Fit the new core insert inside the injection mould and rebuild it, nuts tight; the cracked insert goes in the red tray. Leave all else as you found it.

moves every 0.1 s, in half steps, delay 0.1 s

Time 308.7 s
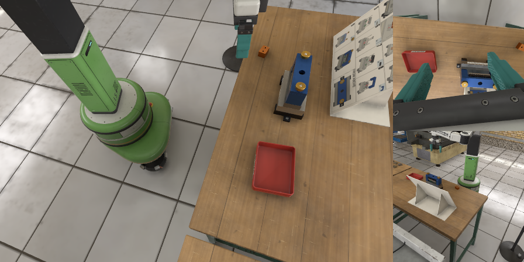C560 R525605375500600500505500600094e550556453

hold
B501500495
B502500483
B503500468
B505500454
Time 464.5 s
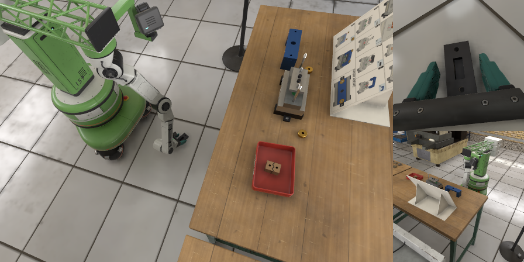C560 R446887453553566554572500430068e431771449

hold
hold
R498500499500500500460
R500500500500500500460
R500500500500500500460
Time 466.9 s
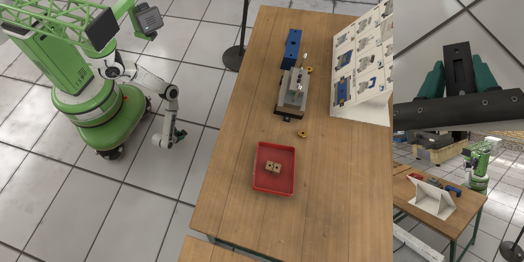C560 R447864449550571550569503428048e447759467

R510402443492512524500
R510406438491514525500
R510406435490516527500
R511406434489516526500
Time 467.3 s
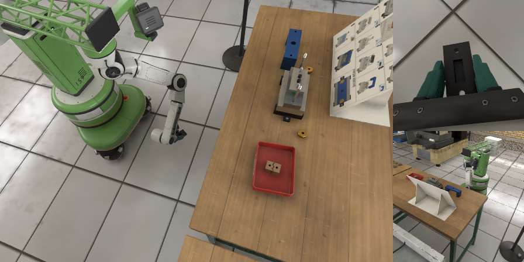C560 R449844437540582541560510421048e459745471

R511406434489516526500
R510406435487518525500
R508406434487518525500
R509406433485518524500
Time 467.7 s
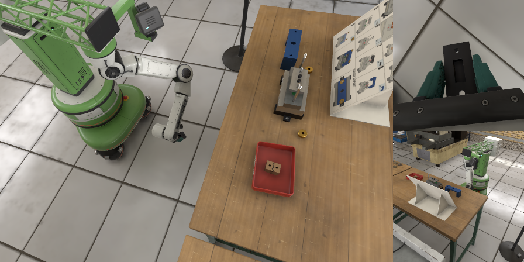C560 R451824424528592529548513413048e468732473

R509406433485518524500
R509404433484518523500
R508404434484518523500
R510404435484518523500
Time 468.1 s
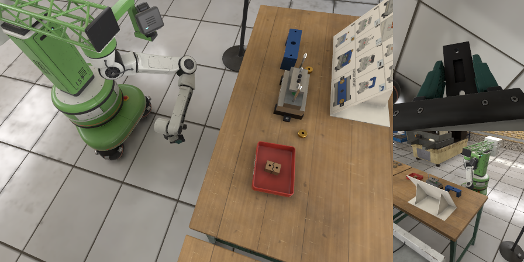C560 R452805410515598515534509406048e474721474

R510404435483518520500
R510404435481518519500
R506412440482518517500
R504444463488512511500
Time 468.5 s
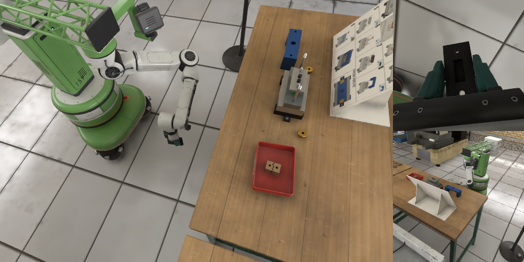C560 R454786397502600502520501402048e477712474

R502478485
hold
hold
hold
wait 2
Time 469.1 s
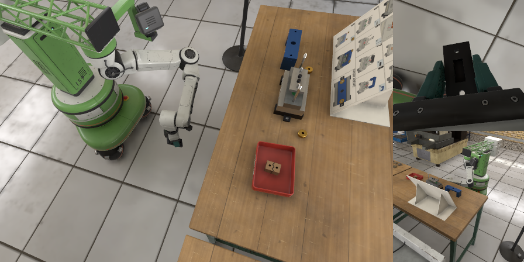C560 R454783395500600500518500402048e477711474

R500492500
R500484500e497492501
R500476500e497482501
R500468500e498470499
R500460500e501462498
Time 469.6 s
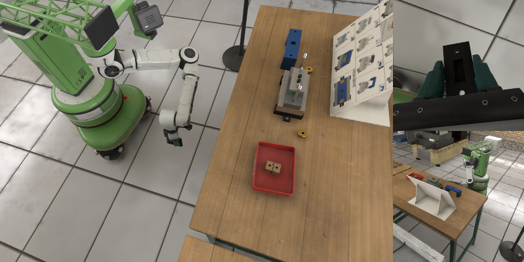C560 R455780395500600500518500402048e477708474

R500448500e503456499
R499450502e500460500
R499456502e500460500
R500458500e501460498
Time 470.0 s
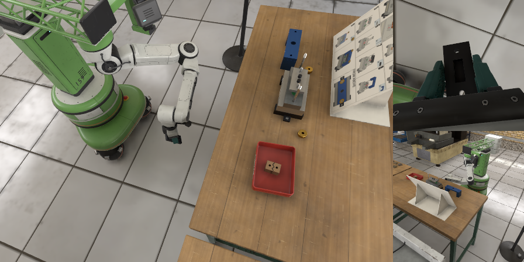C560 R454771395500600500518500402048e477699474

R500464500e501464498
R500464500e498468499
R500460500e498464499
R500456500e500458500
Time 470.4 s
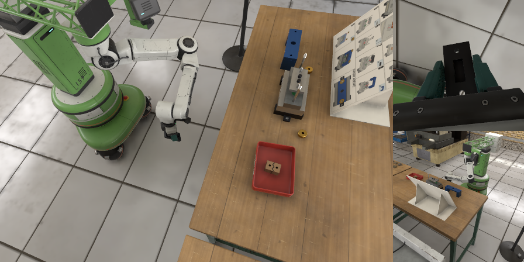C560 R454763395500600500518500402048e477692474

R500458500e501460498
R500462500e501464498
R500464500e500468500
R500466500e498468499
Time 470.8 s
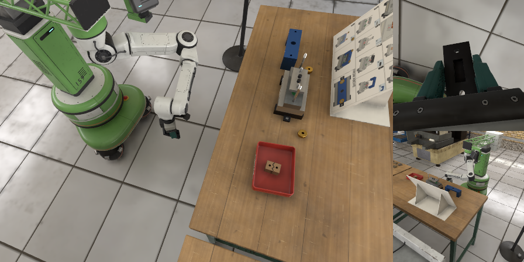C560 R455756395500600500518500402048e477684474

R500462500e498464499
R498458499e500460500
R497458501e500458500
R499454502e500456500
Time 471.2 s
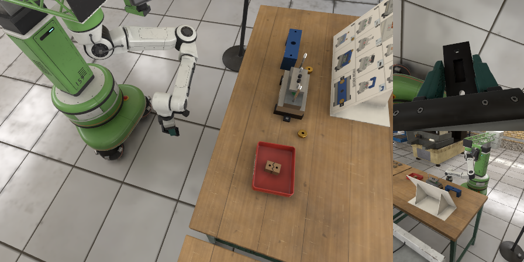C560 R454748395500600500518500402048e477677474

R500454500e500456500
R500452500e501456498
R500460500e501462498
R500464500e500466500
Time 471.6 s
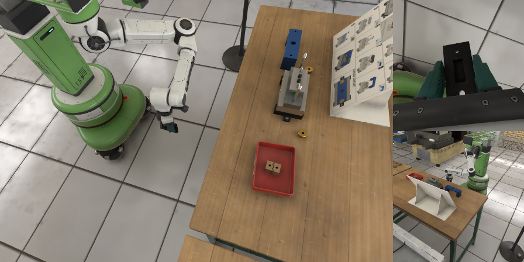C560 R454739395500600500518500402048e478668474

R500464500e498466499
R500458500e500460500
R500458500e500460500
R500458500e500460500
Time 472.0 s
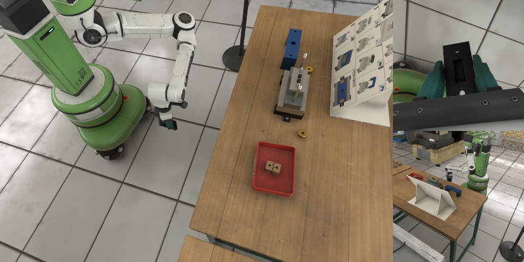C560 R454732395500600500518500402048e477660474

R500460500e500462500
R500460500e500462500
R500460500e500462500
R499460502e500462500
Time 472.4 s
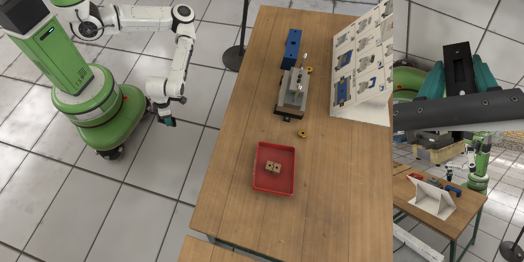C560 R455724395500600500518500402048e477653474

R499462502e500464500
R498462499e500466500
R498466499e499466497
R500474500e498468499
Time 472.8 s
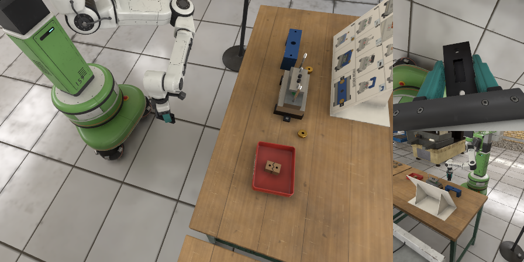C560 R454717395500600500518500402048e477646474

R500482500e498478499
Re498492499
hold
hold
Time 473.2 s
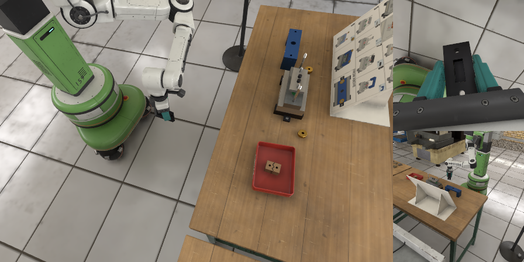C560 R454715395500600500518500402048e477643474

hold
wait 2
R500490500e500492500
R500482500e500484500
R500472500e500474500
